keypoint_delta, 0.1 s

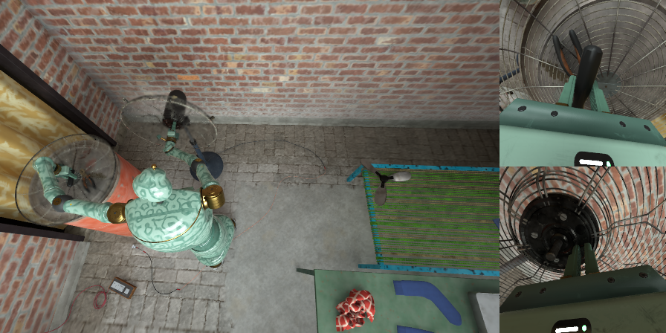R -597 1302 921, 5 -3 100, 27 -96 -4, 9. L -1201 1276 506, 0 100 0, -99 0 -16, 26. Base. Camera 2359, -4 91 40, 100 4 0

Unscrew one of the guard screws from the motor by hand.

R500500500511488500490504501 L500500500526499503475499495 B500500500
